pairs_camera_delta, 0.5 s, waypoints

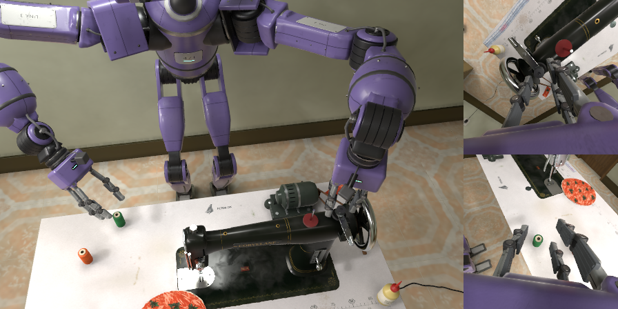R -330 133 1011, 64 70 32, -48 69 -54, 54. L 248 104 833, -1 62 78, -95 -24 19, 36. Camera 1742, 0 -62 -78

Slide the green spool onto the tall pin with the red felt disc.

R: position x=+3 y=+10 z=+11 rotation rx=-0.5 ry=+0.0 rz=+0.0 | L: position x=+12 y=-10 z=-10 rotation rx=-0.7 ry=-0.3 rz=-0.4
